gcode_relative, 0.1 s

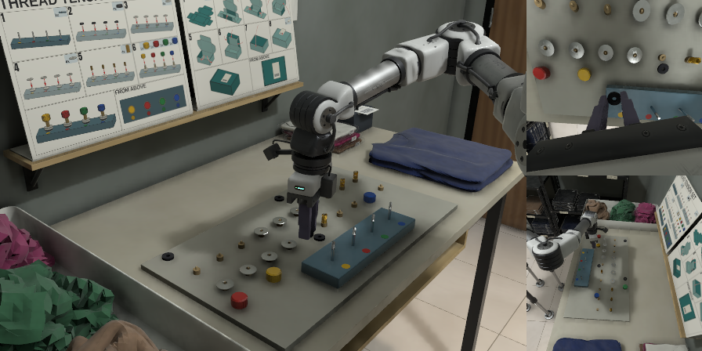R 582 160 100, 1 1 -100, 45 -89 0, 23. Base. Camera -42 793 597, 70 -59 -40, -64 -77 0

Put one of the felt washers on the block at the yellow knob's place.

G91 G1 X-11.9 Y-8.4 Z0.2 A0.3 B-0.4 C0.7 S19.1
